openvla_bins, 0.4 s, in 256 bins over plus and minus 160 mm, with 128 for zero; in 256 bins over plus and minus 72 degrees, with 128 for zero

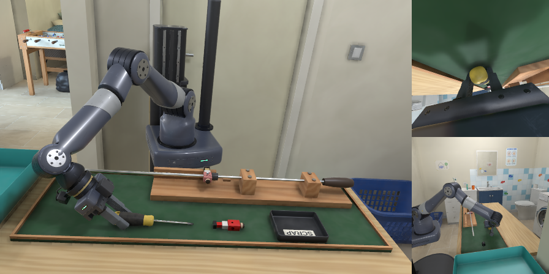R -205 206 780, 65 68 35, -5 -42 91, 33. Base. Camera 1332, 8 -91 -42

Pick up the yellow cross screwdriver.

129 118 123 128 128 128 68 128 128 128
